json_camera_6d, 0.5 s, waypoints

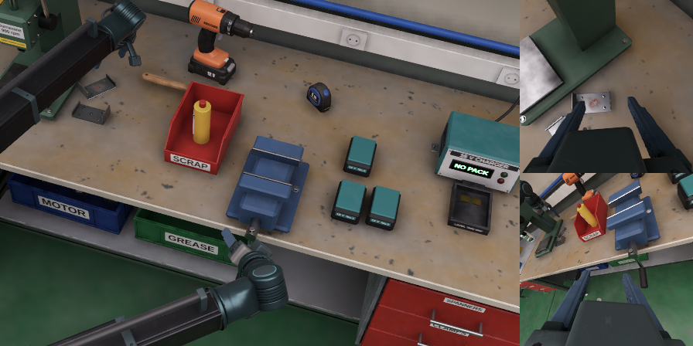R -46 143 1468, -25 -25 94, 73 59 35, 52. L -404 -307 1905, -38 29 88, 76 -45 47, 68. Camera 2206, 9 -64 -76
{"right": {"position": [-0.046, 0.143, 1.468], "rotation": [0.635, -0.772, -0.030, 0.729, 0.587, 0.351], "gripper": 0.052}, "left": {"position": [-0.404, -0.307, 1.905], "rotation": [-0.529, -0.848, 0.045, 0.758, -0.448, 0.474], "gripper": 0.068}}

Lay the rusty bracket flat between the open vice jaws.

{"right": {"position": [-0.046, 0.143, 1.468], "rotation": [0.636, -0.771, -0.030, 0.729, 0.587, 0.351], "gripper": 0.052}, "left": {"position": [-0.406, -0.317, 1.912], "rotation": [-0.516, -0.855, 0.052, 0.770, -0.436, 0.466], "gripper": 0.068}}
